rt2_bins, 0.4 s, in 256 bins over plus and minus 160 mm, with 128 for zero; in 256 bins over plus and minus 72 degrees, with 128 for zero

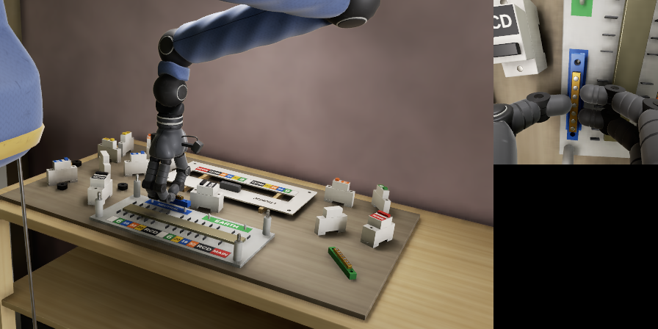R 604 -165 46, 0 -2 -100, -100 8 -1, 8, tips 0 -16 159, 15 14 160, -15 14 160. Base. Camera -533 -772 598, 89 32 -33, 37 -93 8

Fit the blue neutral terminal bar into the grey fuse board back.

0 128 128 120 127 128 128 255 128 128 128 128 128 128 128 128 128 128 128 128
